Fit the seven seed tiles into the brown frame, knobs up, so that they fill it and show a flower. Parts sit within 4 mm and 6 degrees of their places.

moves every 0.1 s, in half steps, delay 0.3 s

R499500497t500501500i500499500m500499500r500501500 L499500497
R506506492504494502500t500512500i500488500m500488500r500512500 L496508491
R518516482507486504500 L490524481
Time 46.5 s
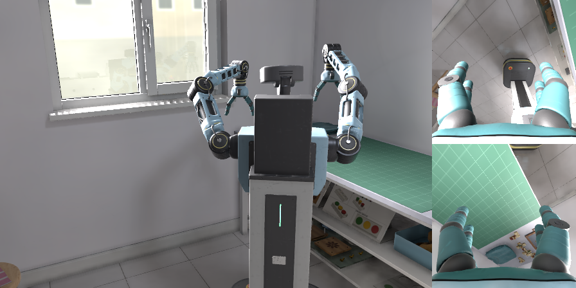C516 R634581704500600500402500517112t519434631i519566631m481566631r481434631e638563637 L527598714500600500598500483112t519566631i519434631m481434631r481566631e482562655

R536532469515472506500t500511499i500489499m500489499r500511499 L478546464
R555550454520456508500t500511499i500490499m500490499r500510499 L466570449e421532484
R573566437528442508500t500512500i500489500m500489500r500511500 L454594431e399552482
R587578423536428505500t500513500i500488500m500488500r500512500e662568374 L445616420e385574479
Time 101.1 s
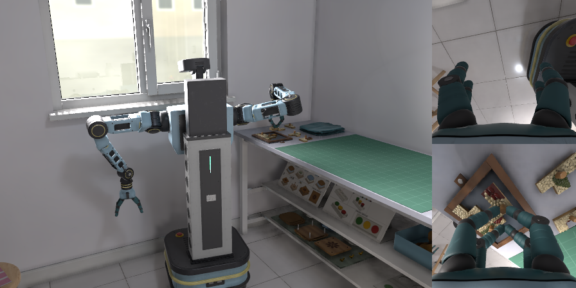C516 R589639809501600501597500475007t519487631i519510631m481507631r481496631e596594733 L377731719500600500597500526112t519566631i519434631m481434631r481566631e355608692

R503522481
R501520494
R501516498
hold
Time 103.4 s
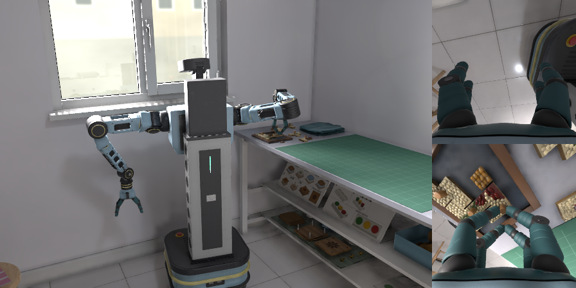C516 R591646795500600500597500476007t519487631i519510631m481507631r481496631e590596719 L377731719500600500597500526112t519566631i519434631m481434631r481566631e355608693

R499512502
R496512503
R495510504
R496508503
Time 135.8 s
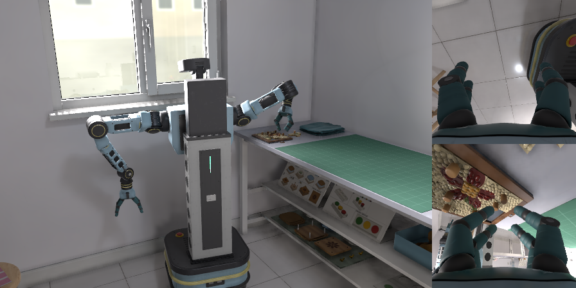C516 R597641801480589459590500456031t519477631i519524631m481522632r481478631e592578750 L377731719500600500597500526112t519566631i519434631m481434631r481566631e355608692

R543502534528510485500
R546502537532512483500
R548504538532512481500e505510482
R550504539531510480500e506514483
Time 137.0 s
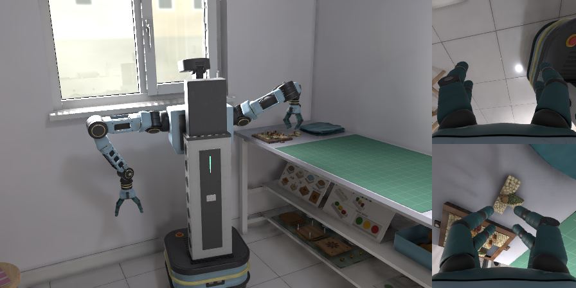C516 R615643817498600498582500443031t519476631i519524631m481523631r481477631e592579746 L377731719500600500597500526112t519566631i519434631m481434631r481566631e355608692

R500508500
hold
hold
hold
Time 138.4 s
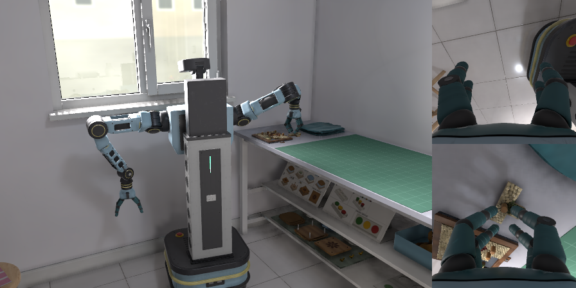C516 R616650817500600500582500442018t519483631i519518631m481516632r481484631e593580746 L377731719500600500597500526112t519566631i519434631m481434631r481566631e355608692

Rt500505500i500496500m500494500r500506500
Rt500500499i500501500m500494500r500506500
Rt500503499i500495498m500495498r500504498
Rt500506497i500489496m500492495r500508495
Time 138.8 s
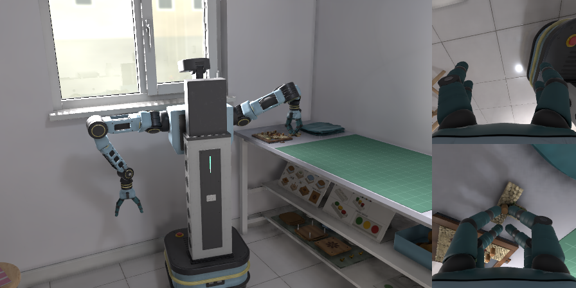C516 R616651817500600500582500442009t519489631i519514631m481509632r481491631e593580746 L377731719500600500597500526112t519566631i519434631m481434631r481566631e355608692

Rt500508497i500487495m500490494r500510494
Rt500508497i500487495m500490495r500510495
Rm500490495
hold
hold
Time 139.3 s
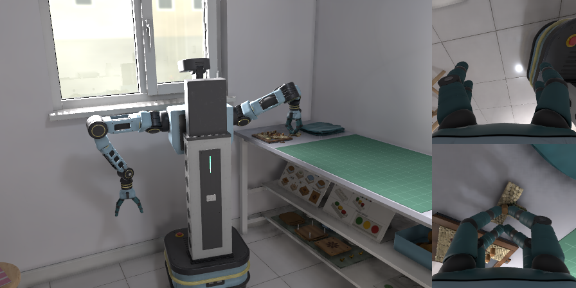C516 R616651817500600500582500442007t519490631i519513631m481506631r481494630e593580746 L377731719500600500597500526112t519566631i519434631m481434631r481566631e355608692

R500490500
R498480499500502500500
R493464496500514500500
R484452492500530500500
R472446485500552500500
R460448482500574500500
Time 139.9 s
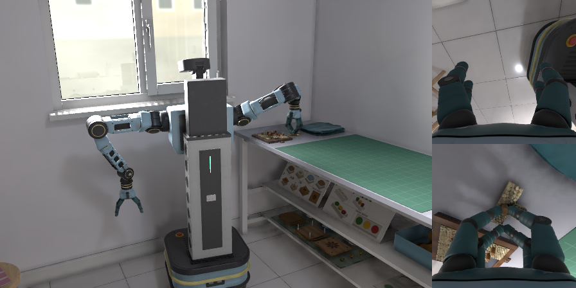C516 R616649817500600500581500442007t519490631i519513631m481506630r481494630e593580746 L377731719500600500597500526112t519566631i519434631m481434631r481566631e355608692

R451462477500596500500
R445480476500612500500e481478468
R446492474500622500500e492500462
R446498474500626500500e503520459
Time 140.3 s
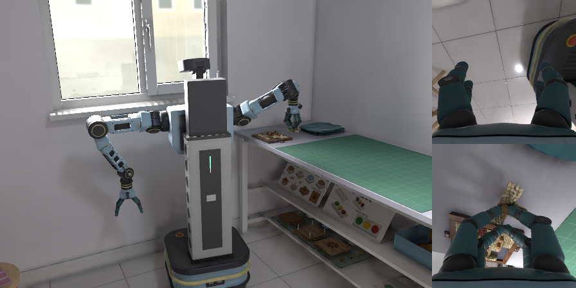C516 R613642816500600500565500424007t519490631i519513631m481506630r481494630e590576743 L377731719500600500597500526112t519566631i519434631m481434631r481566631e355608692

R450498474499628502500e509530462
R452500475499628502500e512536463
R457500473499628502500e511540465
R460500473499628502500e509538464
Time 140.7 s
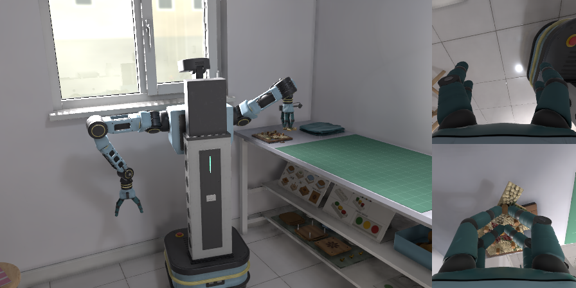C516 R604639812501600500508500400007t519490631i519513631m481506630r481494630e588573738 L377731719500600500597500526112t519566631i519434631m481434631r481566631e355608693

R462500469499628502500e507538465
R466498466500630500500e507542465
R467500463500630500500e507548465
R468500461499630502500e504546466
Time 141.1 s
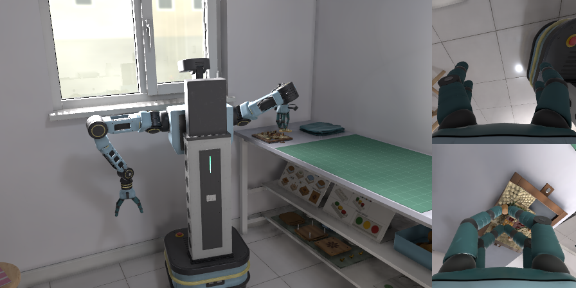C516 R597639807500600500441500419007t519490631i519513631m481506630r481494630e589579732 L377731719500600500597500526112t519566631i519434631m481434631r481566631e355608692

R470500458499628502500e499540463
R471500456499626502500e495538461
R473504457499614502500e492536462
R477508461499596502500e492534467
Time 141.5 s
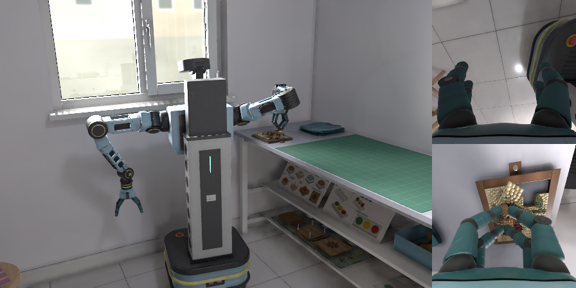C516 R591639802501600501403501477007t519490631i519513631m481506630r481494630e590586725 L377731719500600500597500526112t519566631i519434631m481434631r481566631e355608692

R482514470499572502500e492524476
R488518480497550501500e494512481
R493520487
R497522494499514502500
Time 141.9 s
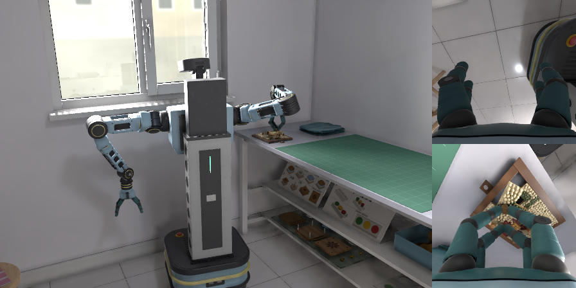C516 R587640795500600501408500540007t519490631i519513631m481506630r481494630e589592719 L377731719500600500597500526112t519566631i519434631m481434631r481566631e355608693

R499518497
R500516500
R500512500500500500500
hold
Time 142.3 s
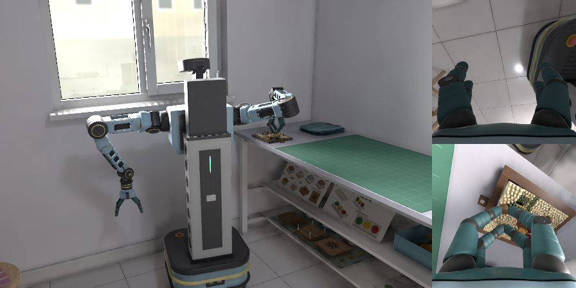C516 R585643792500600500419500559007t519490631i519513631m481506630r481494630e588593716 L377731719500600500597500526112t519566631i519434631m481434631r481566631e355608692

R500504500
hold
hold
hold
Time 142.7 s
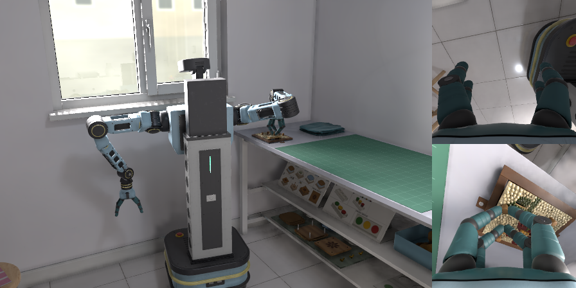C516 R585645792500600500419500559007t519490631i519513631m481506630r481494630e588593716 L377731719500600500597500526112t519566631i519434631m481434631r481566631e355608692

hold
R500502500
R500504500
R500508500
R500512500
R500512500
R500512500
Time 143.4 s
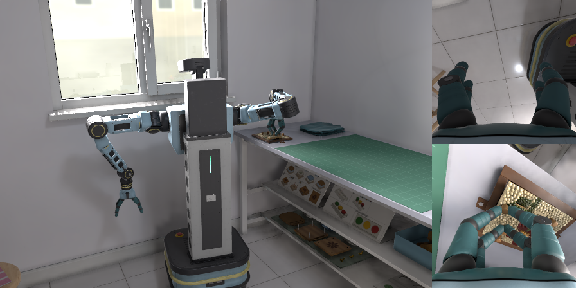C516 R585645792500600500419500559007t519490631i519513631m481506630r481494630e588593716 L377731719500600500597500526112t519566631i519434631m481434631r481566631e355608692

R500512500
R500512500
R500510500
R500508500
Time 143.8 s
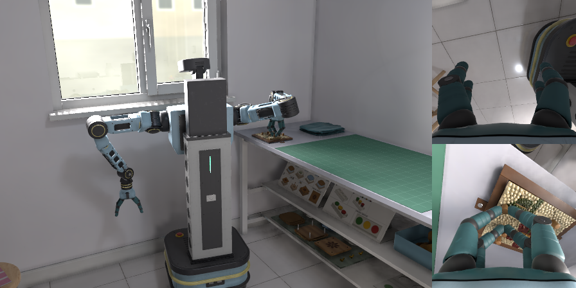C516 R585647792500600500419500559007t519490631i519513631m481506630r481494630e588593716 L377731719500600500597500526112t519566631i519434631m481434631r481566631e355608692

R500506500
hold
hold
hold
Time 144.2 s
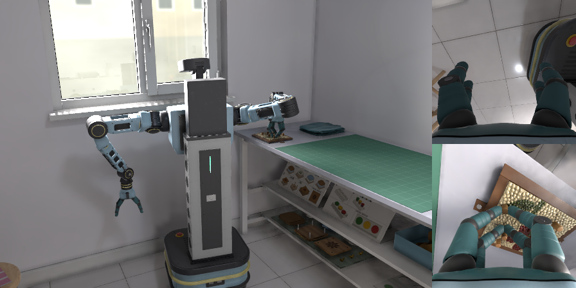C516 R585649792500600500419500559007t519490631i519513631m481506630r481494630e588593716 L377731719500600500597500526112t519566631i519434631m481434631r481566631e355608692

R499500502t500503499i500493498m500495498r500505498
R499496502t500499500i500501500m500501500r500501500
R500490500t500498500i500502500m500502500r500498500
R500482500t500496500i500504500m500504500r500496500e502506501
R502470501t500490500i500510500m500512500r500487500e505516503
R502460501t500479500i500521500m500524500r500476500e511528506
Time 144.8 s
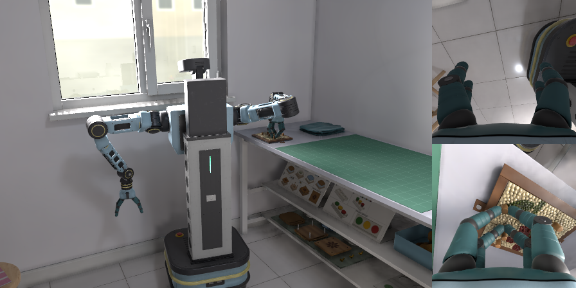C516 R585649792500600500419500559009t519489631i519514631m481507631r481493631e588593716 L377731719500600500597500526112t519566631i519434631m481434631r481566631e355608693

R509450505t500479500i500519500m500525500r500475500e512522511
R519444507i500512500e512510515
R540442514
R561442522r500496500e511478531
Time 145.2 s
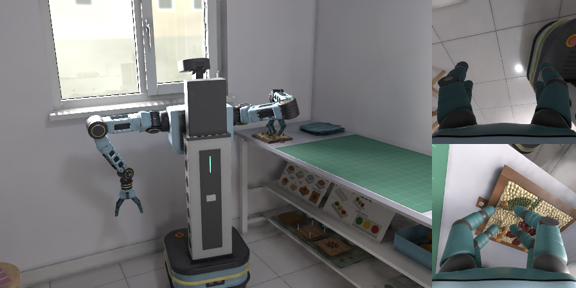C516 R586644792500600500419500559038t519473631i519528632m481523631r481477631e588595716 L377731719500600500597500526112t519566631i519434631m481434631r481566631e355608692

R585442531
R602444537
R612448540
R614454541
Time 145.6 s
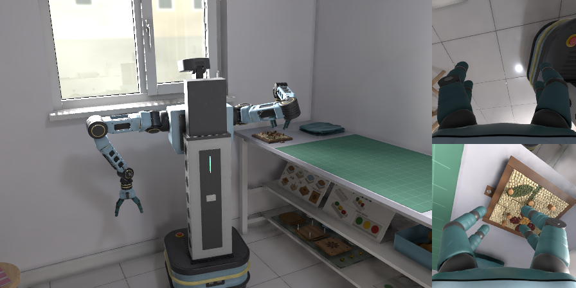C516 R592635795499600500419500559055t519464631i519535631m481535631r481465631e590596719 L377731719500600500597500526112t519566631i519434631m481434631r481566631e355608693

R603460535e509462556
R590466531e503460551
R567474523e498460539
R544482516e499474529
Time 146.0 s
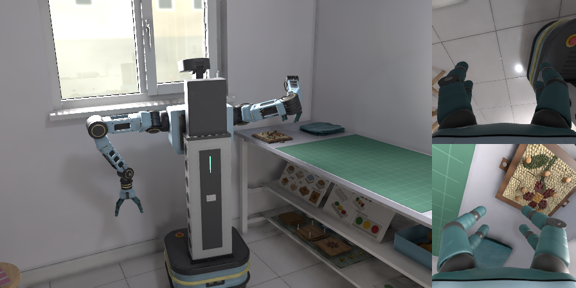C516 R609626801498600500419499559055t519464631i519535631m481536631r481464631e593592728 L377731719500600500597500526112t519566631i519434631m481434631r481566631e355608693

R525490508e497484514
hold
hold
hold
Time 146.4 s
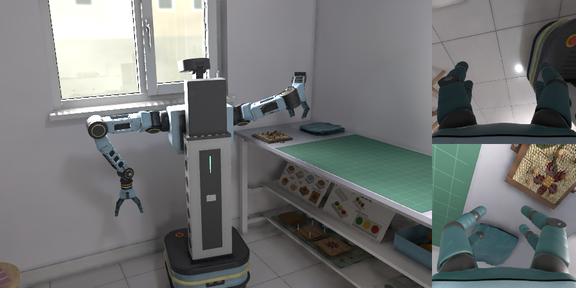C516 R620622804499600499419499559055t519464631i519535631m481536631r481464631e594586735 L377731719500600500597500526112t519566631i519434631m481434631r481566631e355608692

hold
hold
hold
hold
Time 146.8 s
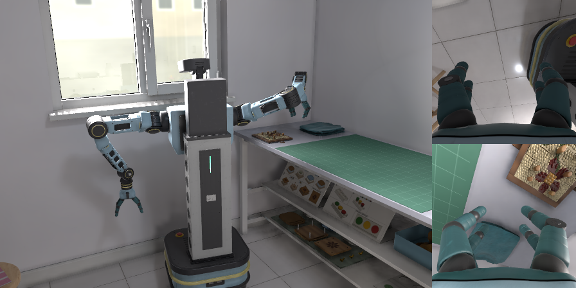C516 R621622805500600500419500559055t519464631i519535631m481536631r481464631e593585736 L377731719500600500597500526112t519566631i519434631m481434631r481566631e355608692

hold
hold
hold
hold
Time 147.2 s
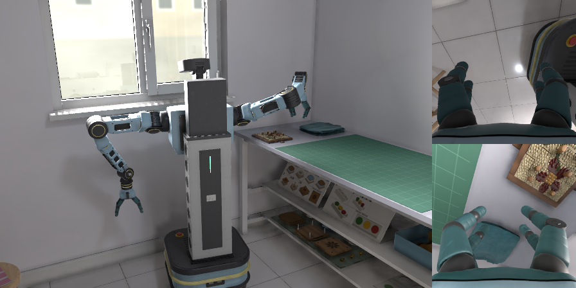C516 R621622805500600500419500559055t519464631i519535631m481536631r481464631e593585736 L377731719500600500597500526112t519566631i519434631m481434631r481566631e355608692

hold
hold
hold
hold
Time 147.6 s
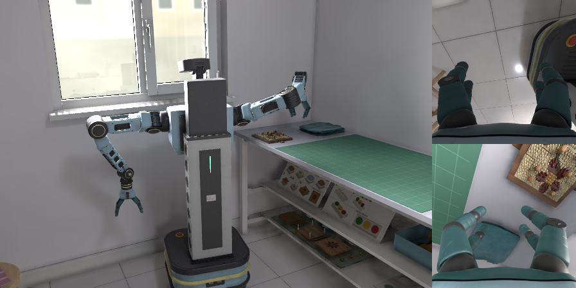C516 R621622805500600500419500559055t519464631i519535631m481536631r481464631e593585736 L377731719500600500597500526112t519566631i519434631m481434631r481566631e355608692

done
